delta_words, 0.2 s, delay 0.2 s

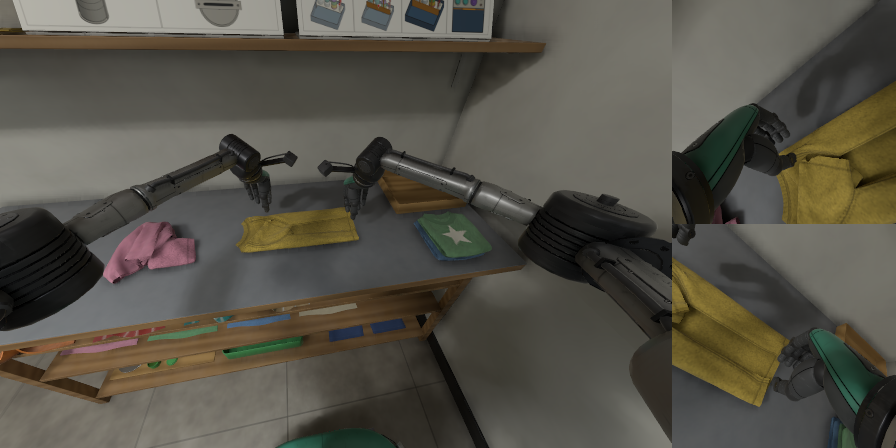R 54 417 508, 2 99 -14, -18 14 97, 25, tips 15 26 124, 21 66 125, 4 67 125, -12 67 122, -28 69 109. L -198 414 534, 1 100 -7, 18 -7 -98, 25, tips 15 -27 125, 21 -67 125, 4 -67 125, -13 -67 122, -27 -69 109. Base. Head -9 34. Camera 1282, 1 68 74, 100 -2 0

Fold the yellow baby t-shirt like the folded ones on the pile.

R right 2 up 18 away 1 tipaway 2 tipleft 1 close 1t500500500i500500500m500500501r500499500l500500500 L up 17 tipaway 1 open 1t500500500i500500501m500500500r500500500l500500501 B500500500 E499500
